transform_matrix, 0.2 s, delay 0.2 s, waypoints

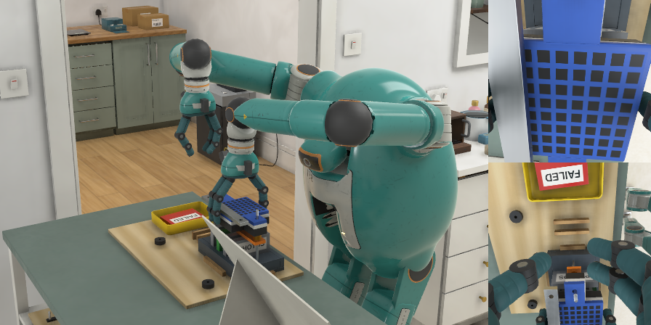R 415 -145 240, -1 0 -100, -100 1 1, 30, tips 0 -24 145, 12 23 146, -12 23 146. L 413 41 135, 5 2 -100, -100 3 -5, 110, tips 0 65 146, 12 -63 147, -12 -63 147. Base. Camera 1219 1401 797, -49 -81 -32, -86 52 0
right matrix: -0.007 -1.000 -0.009 0.415 -1.000 0.007 0.004 -0.145 -0.004 0.009 -1.000 0.240; gripper: 0.030; thumb: 0.000 -0.024 0.145; index: 0.012 0.023 0.146; middle: -0.012 0.023 0.146
left matrix: -0.031 -0.998 0.050 0.413 -0.999 0.032 0.021 0.041 -0.022 -0.049 -0.999 0.135; gripper: 0.110; thumb: 0.000 0.065 0.146; index: 0.012 -0.063 0.147; middle: -0.012 -0.063 0.147
base: 0.000 0.000 0.000

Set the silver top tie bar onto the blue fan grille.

right matrix: -0.008 -1.000 -0.009 0.415 -1.000 0.008 0.004 -0.145 -0.004 0.009 -1.000 0.240; thumb: 0.000 -0.025 0.145
left matrix: -0.024 -0.999 0.044 0.413 -0.999 0.026 0.028 0.041 -0.029 -0.043 -0.999 0.154; gripper: 0.111
